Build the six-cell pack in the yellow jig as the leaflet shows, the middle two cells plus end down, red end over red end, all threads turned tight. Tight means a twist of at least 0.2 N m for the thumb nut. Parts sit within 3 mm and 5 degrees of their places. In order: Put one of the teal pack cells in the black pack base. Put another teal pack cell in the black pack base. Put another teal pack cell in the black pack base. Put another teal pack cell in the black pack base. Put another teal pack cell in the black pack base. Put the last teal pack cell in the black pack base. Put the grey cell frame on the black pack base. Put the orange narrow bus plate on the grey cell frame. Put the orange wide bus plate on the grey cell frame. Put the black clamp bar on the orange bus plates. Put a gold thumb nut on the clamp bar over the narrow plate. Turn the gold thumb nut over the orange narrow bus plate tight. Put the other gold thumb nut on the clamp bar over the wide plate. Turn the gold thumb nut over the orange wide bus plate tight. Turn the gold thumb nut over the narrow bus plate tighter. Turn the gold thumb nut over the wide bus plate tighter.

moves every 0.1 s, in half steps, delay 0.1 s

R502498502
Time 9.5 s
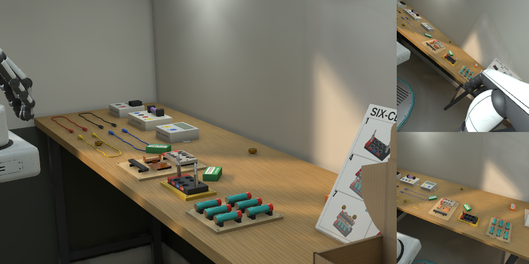C513 R393561562500600501586500552136t521485675i530648677m506649678r482650673l460647646e358476640

Ri499500500m500498500
Ri497500500m500473498r500485502l500497502
Ri494500500m501437479r501441491l502469509
Ri493500499m502424446r502417458l509424494
Rm503447440r503432425l510415454
Rm502480459r502471436l506449436
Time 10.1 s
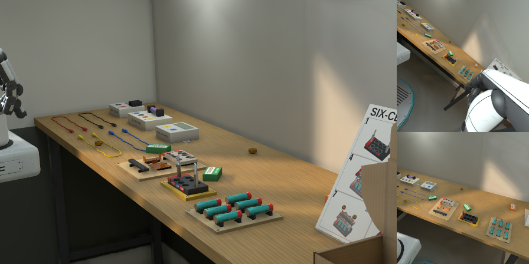C513 R393561562500600501586500552103t521484675i523645677m507571638r484571644l467585648e358476640

Rr501495468l501487452
Rm500499491r501500493l500502483
Ri500501500r501501497l501502492
R509504506500504502500t500506501i500496500m500500496r500501498
R524510511497510504500t500511501i500490500
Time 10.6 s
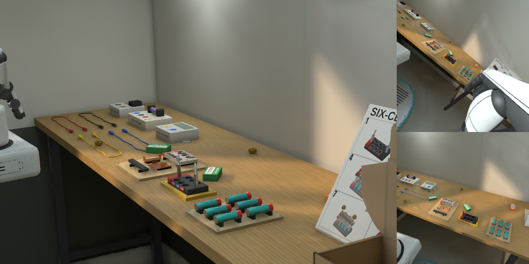C513 R393561562500600501586500551096t521485675i522643678m509562606r486557594l470555586e358476640

R545520518497516505500t500514501i500488500
R566530526494524507500t500513500i500489500
R581538531492532507500t500512500i500488500
R589538533491534506500t500512500i500489500
R593540534489536506500t500513500i500489500
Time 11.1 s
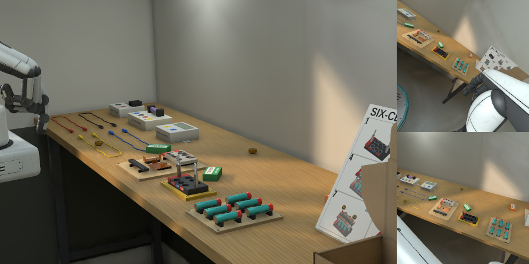C513 R406568566493600499593507535069t522504677i522626678m509562606r486557594l470556585e360473648

R595542534489536506500t500512500i500489500
R593542536489536506500t500510500i500488500
R595542536487536505500t500510500i500488500
R593540534485534503500t500510500i500488500
R589540533485532503500t500510500i500495500
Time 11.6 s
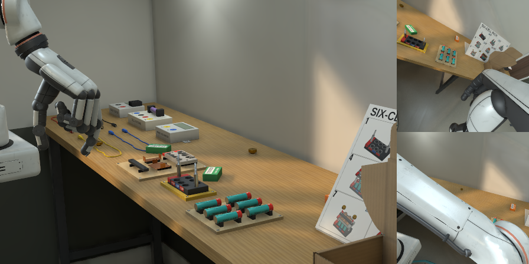C513 R433581575482598494598518498038t522523677i522605678m509562606r486557594l470556585e363472656

R585538532485530503500t500504500
R577536531485528503500t500502500i500494499m500500499r500500499l500500499
R572532527487526501500i499497500m500500499r500500501l500499500
R568530525488524499500i499499500m500500501r500500501
R568530525487524501500t500506499i500496499m500500499r500500499l501500499
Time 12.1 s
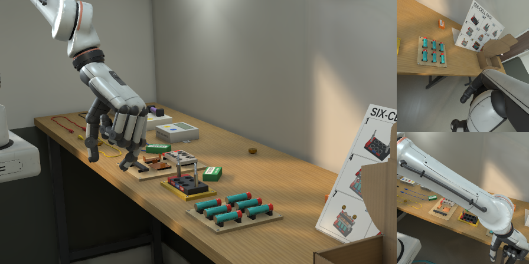C513 R453591582474596490593522470029t521530677i522598678m509562605r486557594l470555585e370472657

R568530527487522501500t500504500i499500500m500500501r500500499l501500500
R566530524487522501500t500503500i500497500m500500499
R568530525487524501500t500500501i500502500m500500501r500500501
R572532525485526503500i500501500
R582538529483528503500
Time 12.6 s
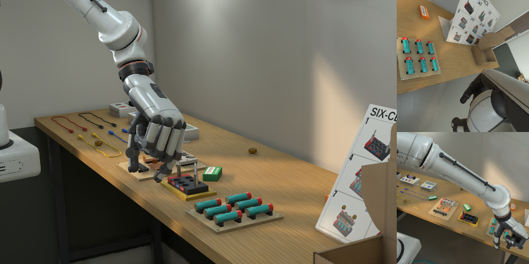C513 R471599588468594486582521447024t522534677i522598678m509561605r486557594l470555585e383476654

R589544533481530502500
R593546534479532504500
R593544532479532504500
R591544531479530504500
R586542530479528504500
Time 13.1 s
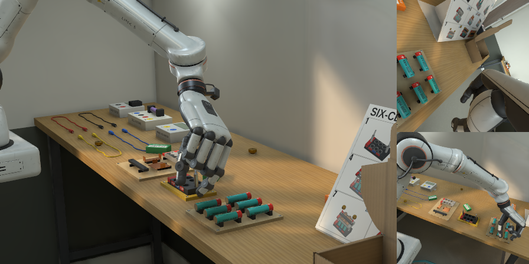C513 R495611596459589482562513423025t522534677i522599678m509561605r486557594l470555585e409490655

R580540529479526502500
R570534527482522500500
R551526521487516501500
R530516512492510500500
R511506504
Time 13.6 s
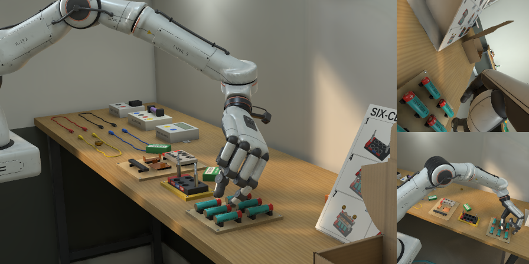C513 R513620602453585478545501410025t522534677i522599678m509561605r486557594l470555585e431515659

hold
hold
R498498502500500500500
hold
hold
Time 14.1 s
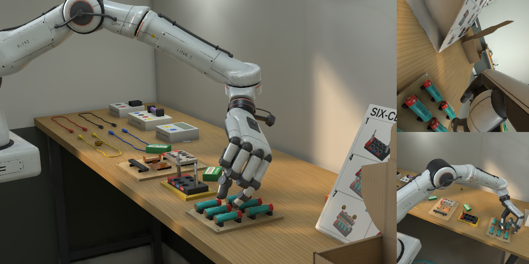C513 R514620602453585477544500410025t522534677i522599678m509561605r486557594l470555585e433518660

hold
hold
R496496499
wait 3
R496510501
R496524501t500505500i500497500
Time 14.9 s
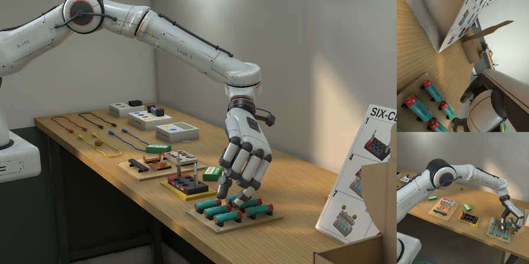C513 R514620602453585477544500410025t522534677i522599678m509561605r486557594l470555585e433518659

R496534501t500510500i500492500
R498530502498498500500t499514500i500488500
R498526502t499506500i500488500
R495524503t500505500i500494500
R495514505t500502499i500498499r500500499
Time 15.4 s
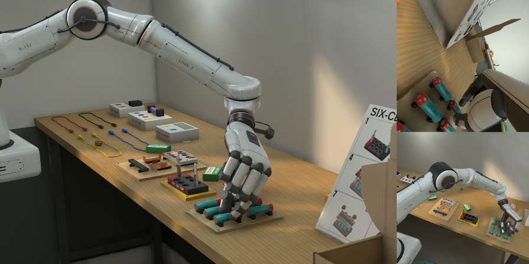C513 R513629602452585476544500410006t521546677i522586678m509561605r486557594l470555585e435522659

R497502505t500504499i500499499m500500499l500501499
R497496504t500502499i500499500m500501500r500501500l500501500
Rm500500499
Rm500500499r500500499l500500499
R498498502m500500498r500500498
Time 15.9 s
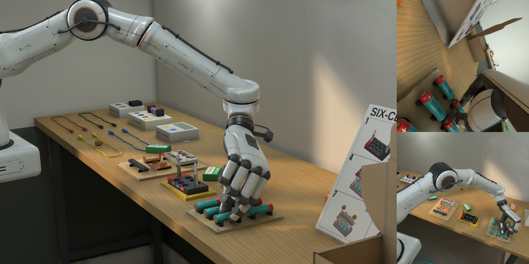C513 R513630603453585476544500410004t521548676i522586678m509562605r486558594l470556585e435522660

hold
Rl501500499
Rr500500499
R497498504
hold
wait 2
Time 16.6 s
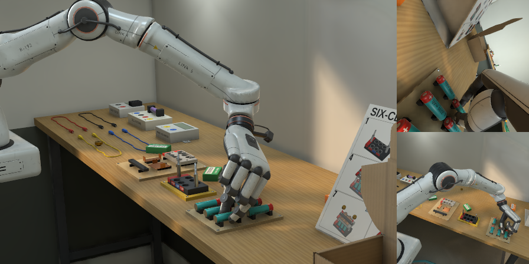C513 R513631603453585476544500410004t521548676i522586679m509562603r486557591l470556583e435522660

R500498502
R503498505
R507496506
R507496506i500499499
Ri500499500
R500494502t500499500i500501500
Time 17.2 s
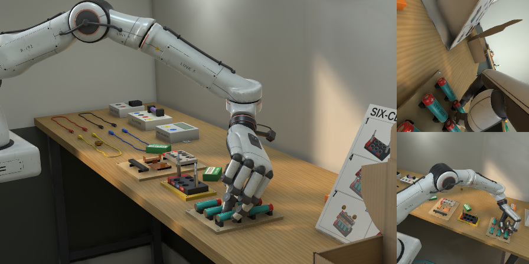C513 R515630604453585476544500410004t521548676i522586678m509562603r486557591l470556583e436524660

R504486503t500498500i500502500
R509484506t500498500i500502500
R516488510
R520498512i499502500m500500501r500500501l500500501
R516506510t500499500i499501500
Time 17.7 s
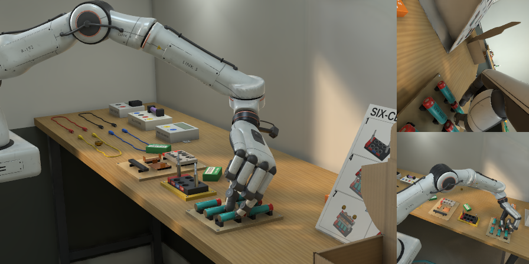C513 R517628606453585476544500410007t521546676i522588678m509562603r486557591l470556583e436525661

R509512506m500500501r500500502l500500502
R504508503m500500501
hold
hold
Rt501502500i501496499
